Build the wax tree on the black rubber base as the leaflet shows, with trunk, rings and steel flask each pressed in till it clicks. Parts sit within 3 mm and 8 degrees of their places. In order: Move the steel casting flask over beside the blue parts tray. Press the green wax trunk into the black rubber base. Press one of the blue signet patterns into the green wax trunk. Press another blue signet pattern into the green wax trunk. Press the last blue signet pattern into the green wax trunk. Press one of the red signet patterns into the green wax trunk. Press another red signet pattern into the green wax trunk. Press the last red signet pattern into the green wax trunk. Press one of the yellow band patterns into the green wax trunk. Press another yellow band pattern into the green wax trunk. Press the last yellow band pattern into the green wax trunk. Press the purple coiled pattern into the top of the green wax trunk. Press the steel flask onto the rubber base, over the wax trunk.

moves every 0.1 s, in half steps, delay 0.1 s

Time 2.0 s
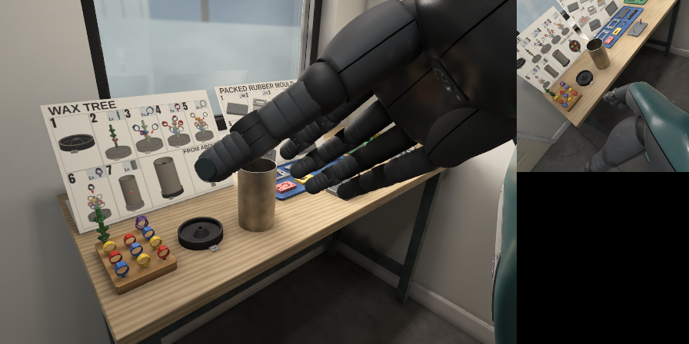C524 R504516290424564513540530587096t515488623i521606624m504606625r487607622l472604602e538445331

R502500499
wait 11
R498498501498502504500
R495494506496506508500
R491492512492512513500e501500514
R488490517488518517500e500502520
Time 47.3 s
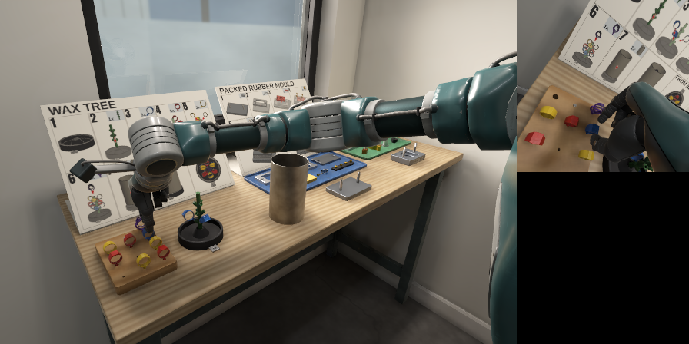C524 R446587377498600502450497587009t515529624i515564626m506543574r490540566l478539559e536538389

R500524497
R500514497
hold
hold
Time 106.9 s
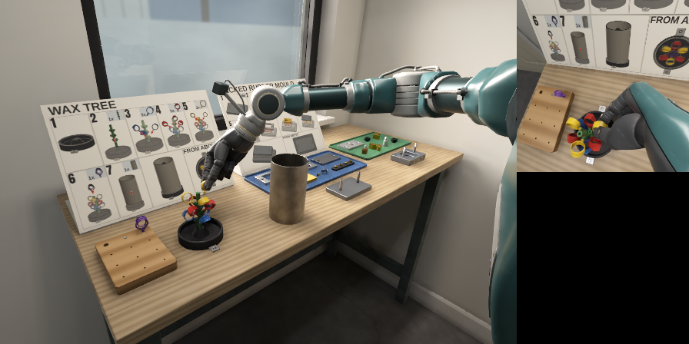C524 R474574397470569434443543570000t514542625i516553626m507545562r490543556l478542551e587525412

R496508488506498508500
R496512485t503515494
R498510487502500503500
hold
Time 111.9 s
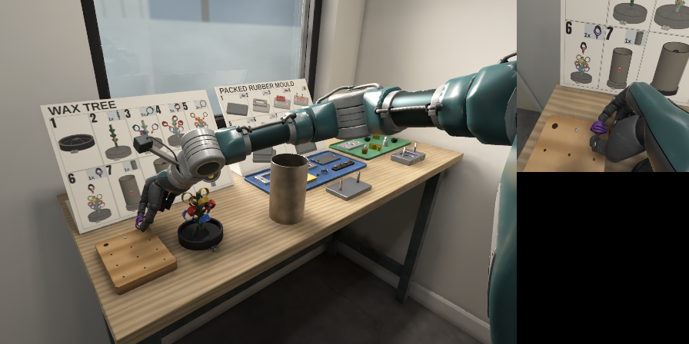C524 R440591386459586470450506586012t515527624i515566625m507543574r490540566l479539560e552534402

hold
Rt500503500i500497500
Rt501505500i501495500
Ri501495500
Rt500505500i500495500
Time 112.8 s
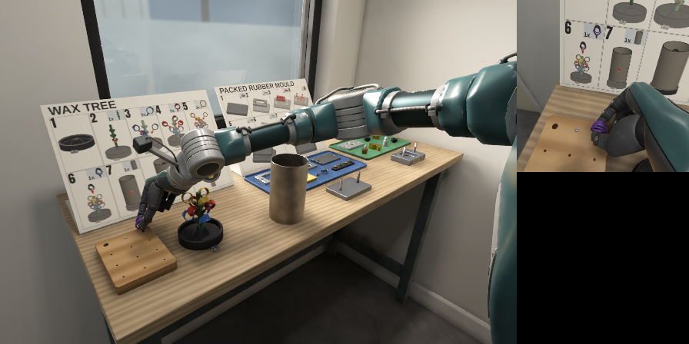C524 R440590386459586470450507587000t515536624i516557626m507543574r490540566l479539560e552534402

Rt500505500i501495500
Rt500503498i500495498
Rt501508497i501491496m500500498r500500498l500501498
Rt501513495i502487494m500500497r500500497l501500497
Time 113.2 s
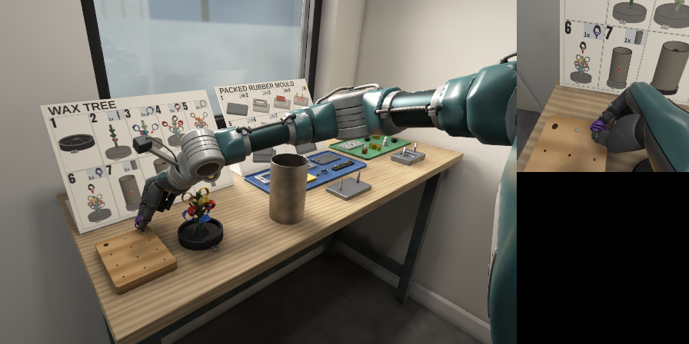C524 R440590386459586470450506587000t515537625i516553626m507543574r490540566l479539560e552534402

Rm500500497l501501497
Rt502512496m500500497r500500497l501501497
Rm500500497r500500497
Ri501492497m500500497l500500498
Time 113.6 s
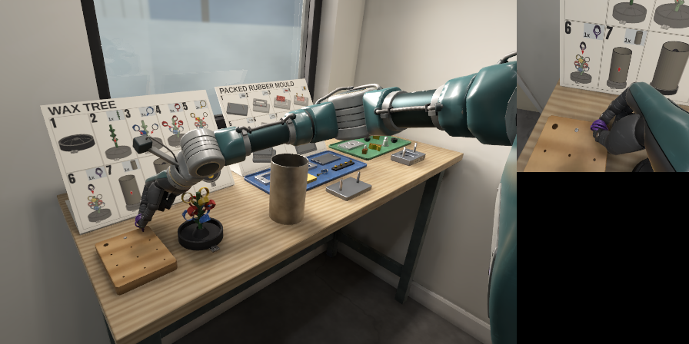C524 R440590386459586470450506587000t515540624i517550624m507543570r490540562l479540556e552534402

Rm500500497r500500497l500500498
R502494496
R503472498m500500497r500501497l500501498
R509444498
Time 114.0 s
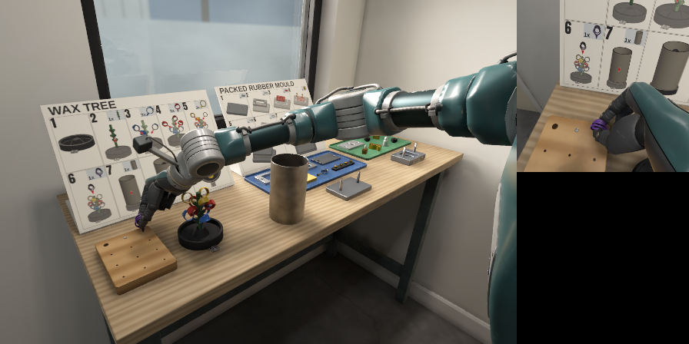C524 R441590385459586470450507587000t515541623i517551624m507543566r491540559l479540553e552533402

R534424502498498504500e534464525
R561418505496498505500m500501498r499501499l500501498e565458537
R580420507495498506500i502490496e583462538
R586424508495498506500r499501499e592468533
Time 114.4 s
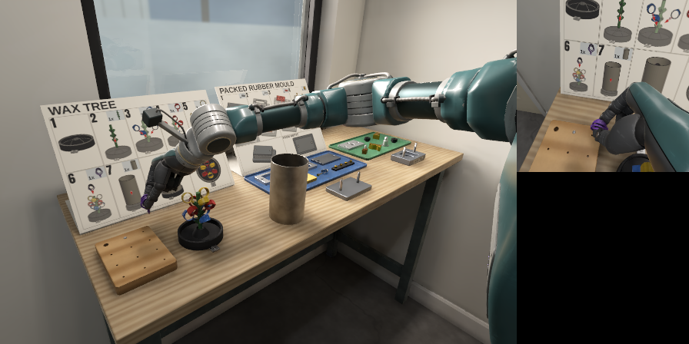C524 R449574386456584468449506586000t515541623i517551624m507544564r490541557l478541551e564526408

R592434509495498506500m500501499r500502499e598474527
R590446507493498508500e600476520
R571480505e581492512
R547510503497498502500
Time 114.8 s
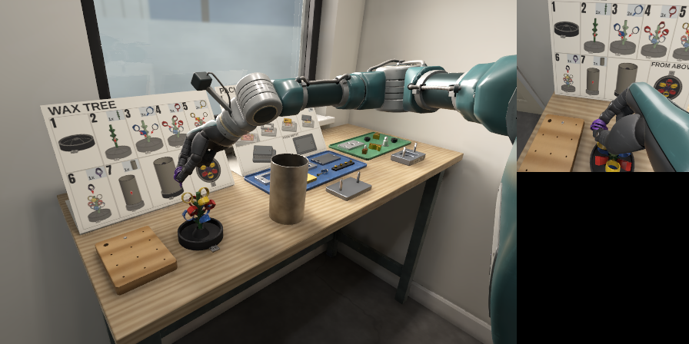C524 R467561389452580465449507586000t515540624i517551624m507545563r490543556l478542551e583521412

R522520499498500501500
R506508498498500501500t503512495
hold
hold
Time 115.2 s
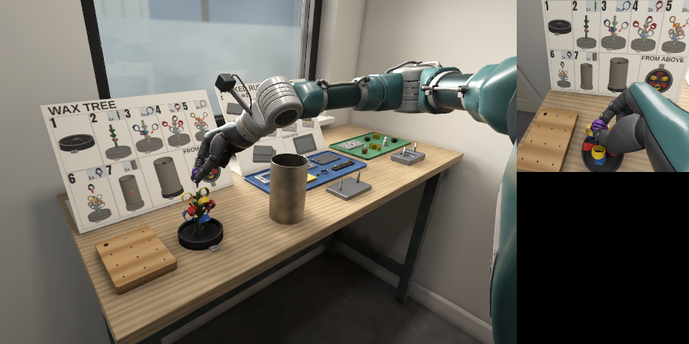C524 R471564389451579464448507585000t516541623i517551624m507545563r490543556l478542551e586523412

R500500497508500497500
R500504497513500498500
R499506496515500496500
R500510497513502498500
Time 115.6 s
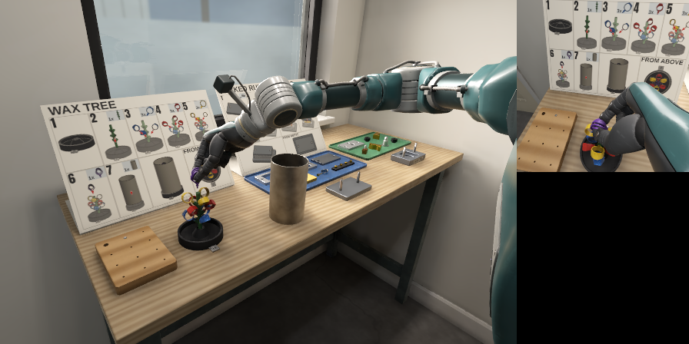C524 R471565389452582468448503585000t516541623i517551624m507545563r490543556l478542551e585523412

R500510497
R502514496
R500508497
hold
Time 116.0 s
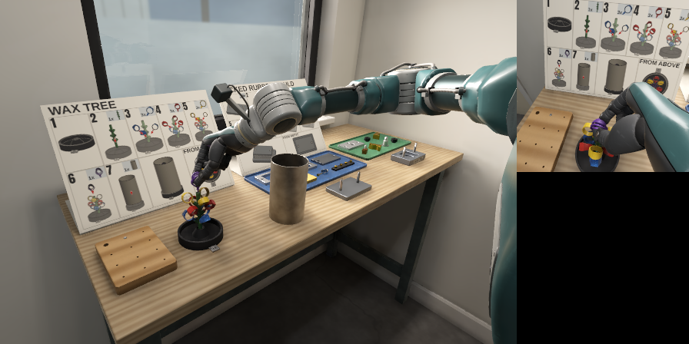C524 R472568389453584472449500586000t516541623i517551624m507545563r490543556l478542551e584524412

hold
hold
R500506497
R500510497
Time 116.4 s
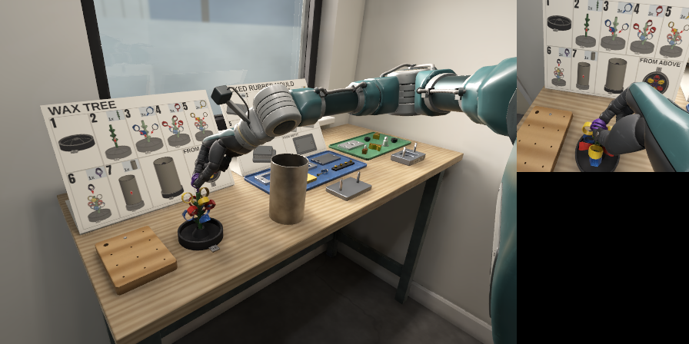C524 R471568389453584472449500586000t516541623i517551624m507545563r490543556l478542551e584524412

R500508497
R500504497
hold
hold
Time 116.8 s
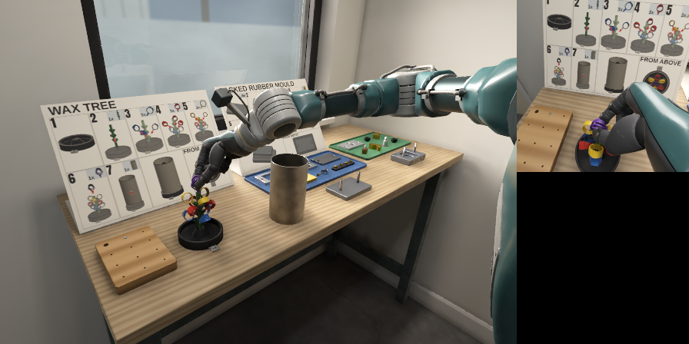C524 R471569389453584472449500586000t516541623i517551624m507545563r490543556l478542551e584525412

R500500497
R500496497
hold
Rt501509497i500493497
Rt501504499i500497499
hold
Rt501504499i500498500
R500500497t500502499i500499499
Rt500500499i500499500
Rt500499499i500500499
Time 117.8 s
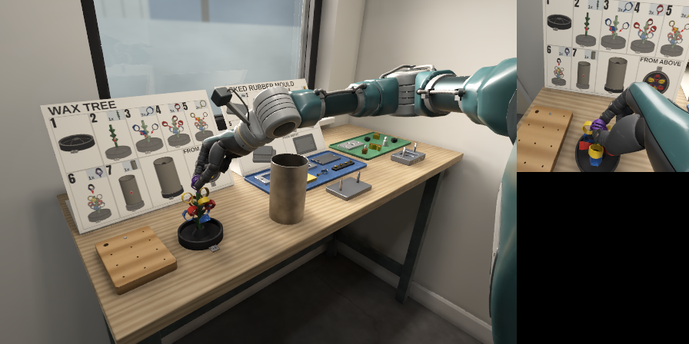C524 R471568389453584472449500586000t516539623i517552625m507545563r490543556l478542551e584525412

Rt500499500i500502500
Rt500498500i500503499
Rt500494500i499508500m500500502r500499501l500499501
R502498496t500491501i499510501r500499502l501497503
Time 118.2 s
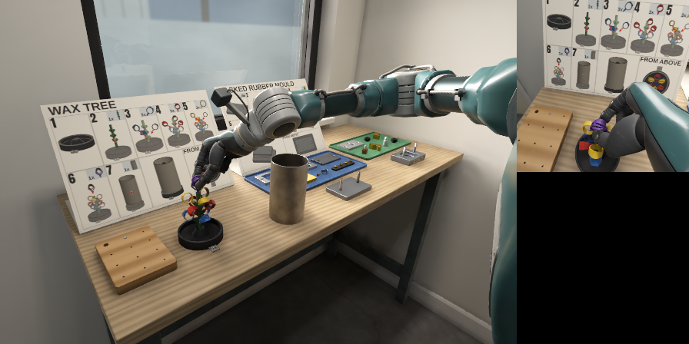C524 R471569389453584472449500586000t515536623i517555624m507545563r490543556l478542551e584525412

R502492496i499509501m500499505r500498506l500499504
R500470497i499506501m500498508r500499504l500499503
R500448497t500498501m500499505r500499507l500500505e500472503
R500438497m499501504r500499505e504466505
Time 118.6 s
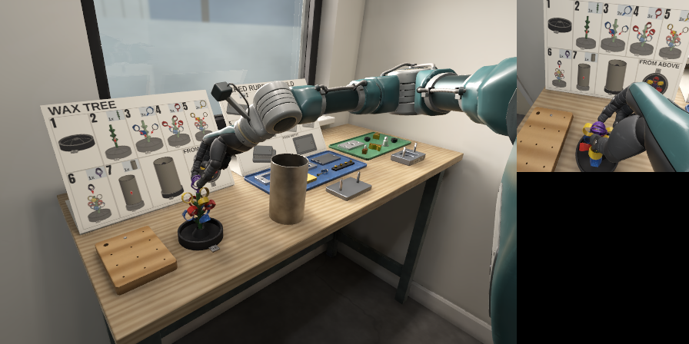C524 R471563389453584472449500586010t515529624i515565625m507543570r490541562l478539555e584522412

R500442497m499500502r500499503l501500504
R500464497m500499503r500500502
Rm500500502r500500501
R500498497m500500502
